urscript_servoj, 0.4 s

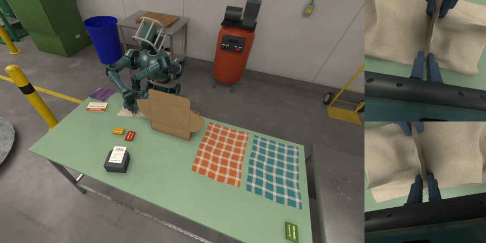R joints 102 -2 -106 59 -64 91 43, 485 33 840, -19 -7 -98, -27 96 -1, 12. L joints 129 4 -122 114 98 -61 117, 397 10 842, 35 11 -93, 27 -96 -1, 8. Torso joints 245. Base. Camera 1314 737 1857, -64 -23 -74, -36 93 2
servoj([1.7768, -0.0409, -1.8524, 1.0312, -1.1114, 1.5956, 0.7423]) # right
rq_move(228) # right
servoj([2.2560, 0.0642, -2.1352, 1.9927, 1.7047, -1.0618, 2.0390]) # left
rq_move(236) # left
set_torso([0.245])
set_base([0.000, 0.000, 0.0000])

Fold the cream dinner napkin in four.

servoj([1.8440, -0.0352, -1.8084, 1.0167, -1.0743, 1.6661, 0.7392]) # right
rq_move(236) # right
servoj([2.3182, 0.1191, -2.0580, 1.9788, 1.8019, -1.1428, 1.9506]) # left
rq_move(240) # left
set_base([0.000, 0.000, -0.0001])
